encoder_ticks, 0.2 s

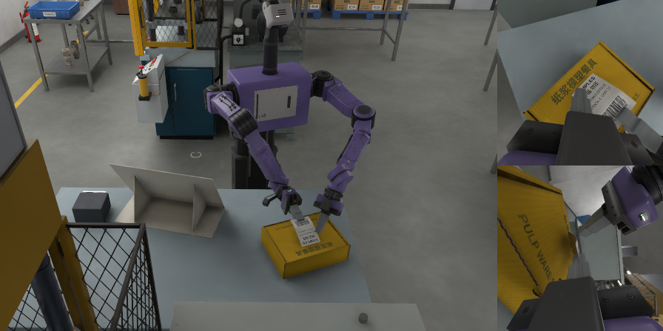R joints 101 -1 28 103 -24 105 -151, 576 -74 944, 99 0 -12, 12 1 99, 0. L joints 84 15 79 64 -72 -45 4, 661 -38 954, 34 -50 -80, -81 -59 2, 0. Torso joints 824. Base. Camera 1689 -695 2047, -77 29 -56, 34 94 1
3197,2036,2362,3215,1773,3247,333,0,3000,2218,2945,2772,1226,1535,2091,0,824,0,0,2048

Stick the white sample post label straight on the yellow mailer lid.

3166,2025,2351,3185,1766,3246,343,1,2975,2139,2938,2683,1227,1552,2076,0,823,0,0,2048
